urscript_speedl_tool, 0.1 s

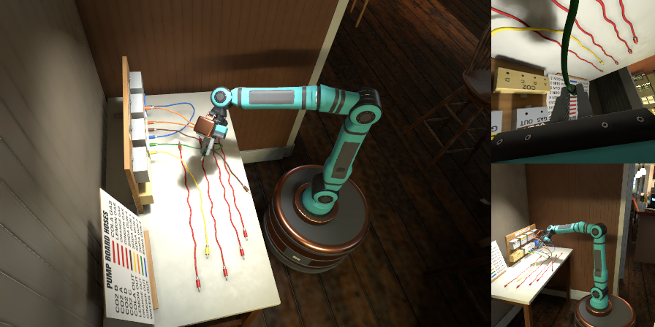R -37 1025 787, -24 67 -71, 94 -1 -33, 13. Camera 1229, 10 81 58, 99 -12 0

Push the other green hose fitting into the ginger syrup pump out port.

speedl(in_tool([0.064, -0.180, -0.148, 0.40, 0.00, 0.36]), a=5)
rq_move(254)
